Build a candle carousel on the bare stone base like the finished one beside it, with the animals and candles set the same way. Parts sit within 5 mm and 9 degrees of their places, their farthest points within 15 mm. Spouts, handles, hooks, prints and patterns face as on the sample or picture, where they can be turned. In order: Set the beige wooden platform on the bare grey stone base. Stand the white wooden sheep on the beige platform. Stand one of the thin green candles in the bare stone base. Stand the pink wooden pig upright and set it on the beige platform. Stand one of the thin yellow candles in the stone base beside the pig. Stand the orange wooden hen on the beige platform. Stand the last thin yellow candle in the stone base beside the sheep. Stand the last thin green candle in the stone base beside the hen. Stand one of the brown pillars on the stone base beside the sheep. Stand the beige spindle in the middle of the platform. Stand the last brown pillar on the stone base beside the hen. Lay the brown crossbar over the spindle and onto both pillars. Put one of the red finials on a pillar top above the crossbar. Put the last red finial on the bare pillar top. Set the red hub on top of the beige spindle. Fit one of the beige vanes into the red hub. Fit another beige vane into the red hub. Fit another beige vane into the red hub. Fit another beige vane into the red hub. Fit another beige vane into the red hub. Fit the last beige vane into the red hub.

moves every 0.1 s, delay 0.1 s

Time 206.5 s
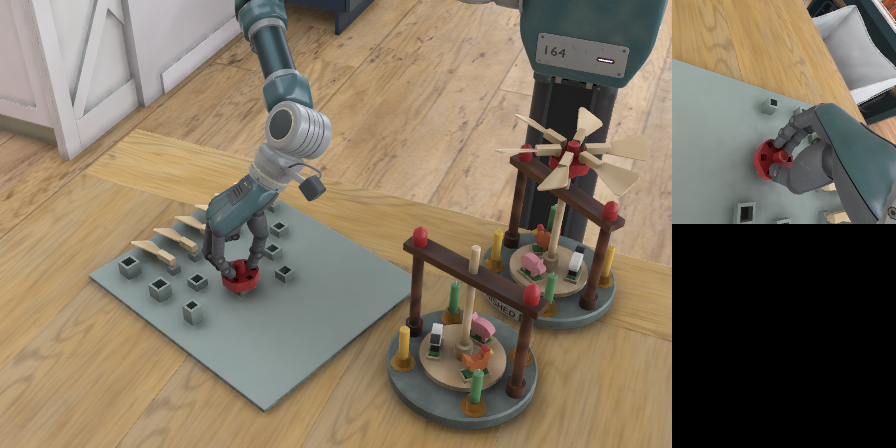C538 R462706487500600501408501461017t515531624i524564625m506562625r490540566l478539560e469623570

Rt500504500i500496500m500495500
Rt501500500i500496500m500500499
Rt500499500i500496501m500501500
R501499500i500496501
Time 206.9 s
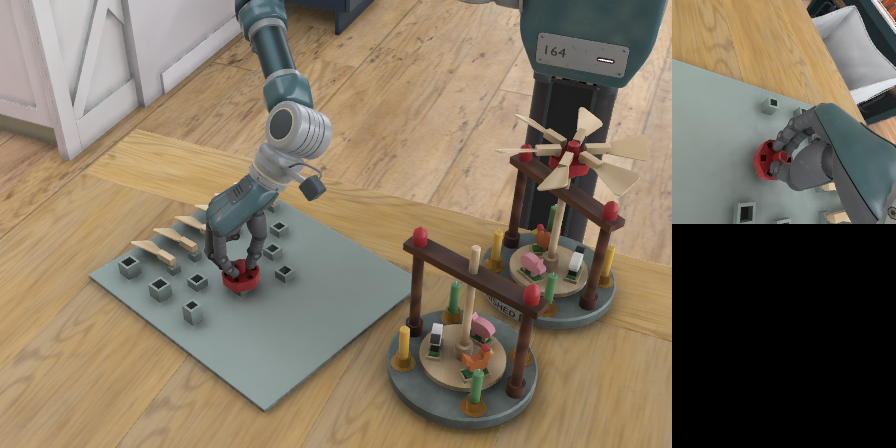C538 R462706487500600501408501461010t515533625i524559625m506559626r490540566l478539560e469623570

R502490500500499500500i500494500
R502478500500498500500t500505499i500498499m500498499
R504464499500493500500t501508498i499498498m500497499r500500497l501501498
R509455497500489500500t501507498i499500498
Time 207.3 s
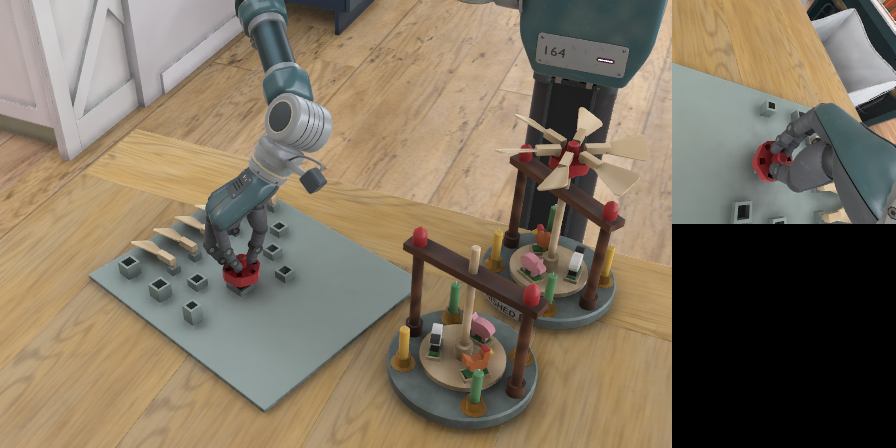C538 R462701487501600501408501460010t515532625i524555626m506559625r490540566l478539560e469622572

R515452494500487500500i499497499m500497499r500500497l501500497
R521454491500486500500t501506499i499495499m500496499r500500497l500500498
R527458487500486500500t500507498l500500498
R531461485501486500500r500500497l500500498
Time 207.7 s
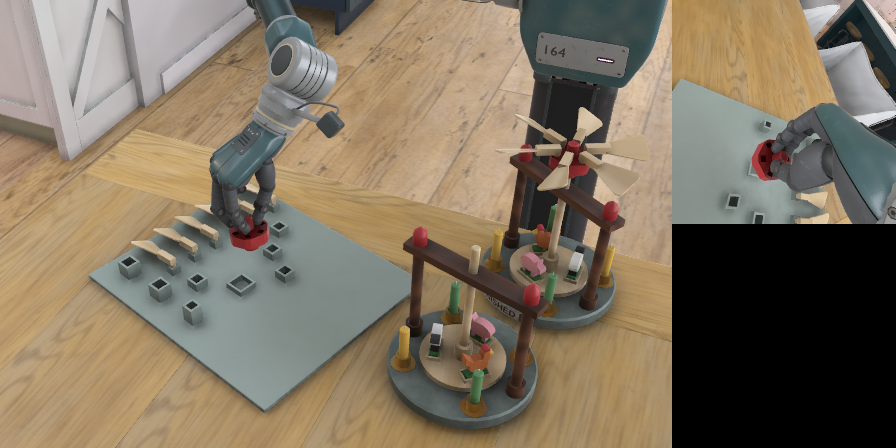C538 R468681484501600500417501444008t515534624i524556626m507559625r490540562l479539557e469619578

R535465483501486500500m499496498l501501498
R537468482500486500500t501507498r500501498l501501498
R539471480500486500500e503481479
R541474480500487500500r500501498l500501498
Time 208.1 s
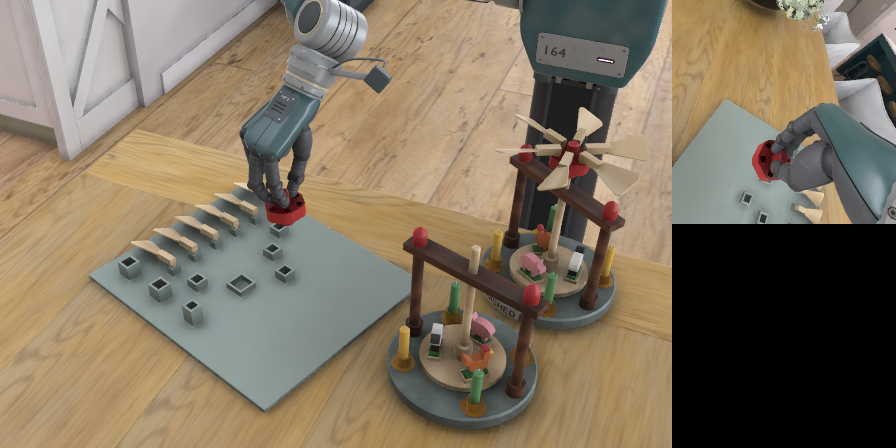C538 R482665476500600501431501427007t515535624i524555626m506558625r490540560l479540554e469613572

R543477479500487500500
R544480479500486499500
R544483478500486499500
R545485478500486500500e510483470
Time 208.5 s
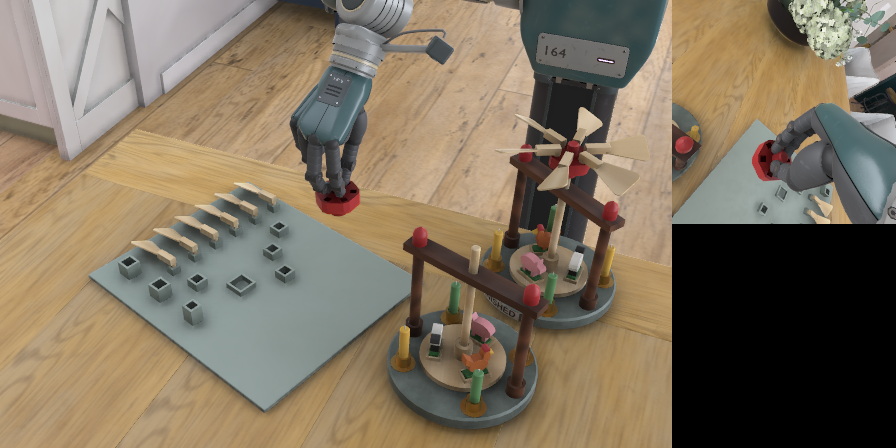C538 R500655467500600501448501415007t515534624i524555626m506558625r490541558l479541552e472606560

R547488477499486500500e512483469
R547489477499486500500e514486468
R547492477500487499500e515489467
R546496477500487499500e516491467
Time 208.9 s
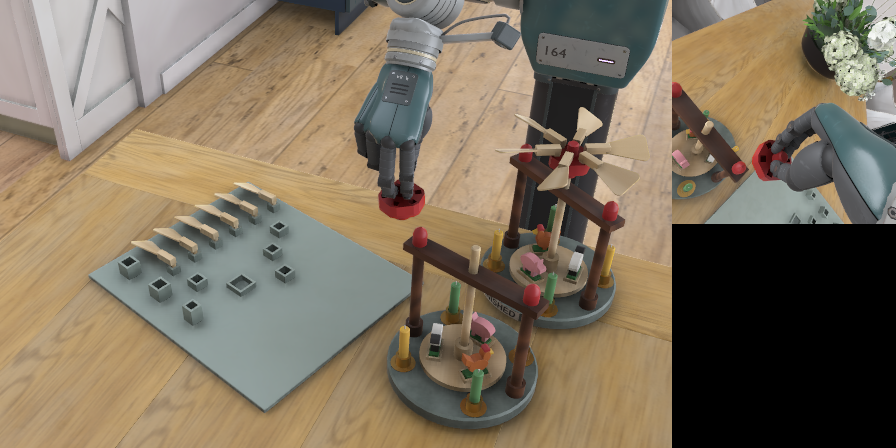C538 R519649456500600501467501406007t515534624i524555626m506558625r490541558l479541552e477599545

R542501479500488499500
R535506483500489500500t500508498r500501500
R522510490499493500500t500507498r500501499
R510511496499496500500
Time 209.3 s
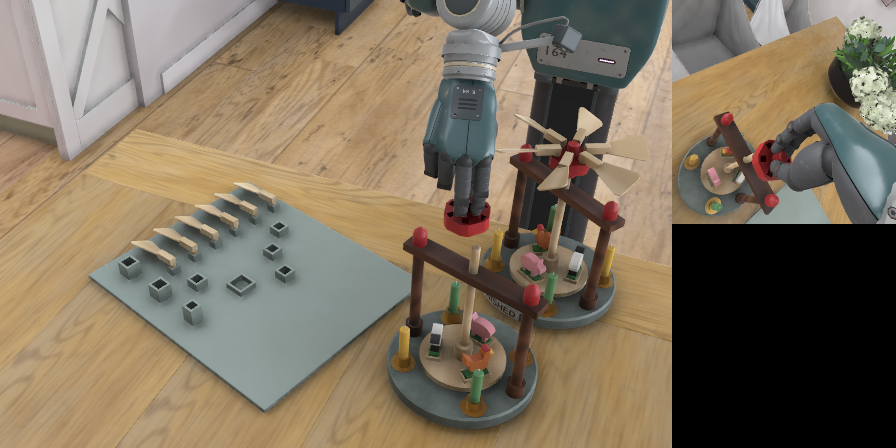C538 R537649447500600502485502401007t515535624i524555626m506558625r490541558l479541552e484597531

R503507500
hold
hold
hold
